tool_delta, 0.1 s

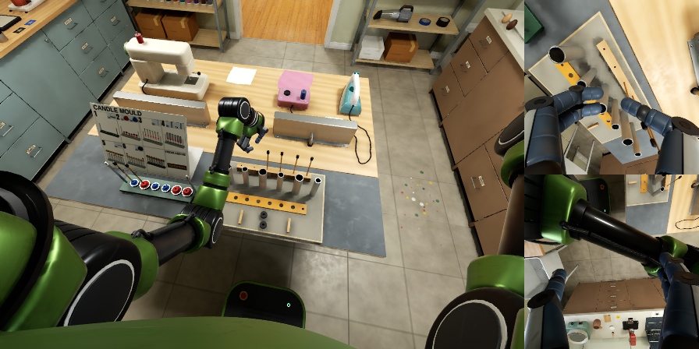R 372 182 65, 0 100 0, 18 0 98, 126, tips 0 -75 146, 12 74 147, -12 74 147. L -35 694 550, -2 100 -2, 74 3 68, 22, tips 0 20 129, 12 -18 131, -12 -20 130. Base. Head 10 59. Camera 1769, 0 86 52, 100 0 0

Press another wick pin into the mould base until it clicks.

R500500500500500500500 L475535506499500501501t500501500i500500500m500500500 B500500500 E500500
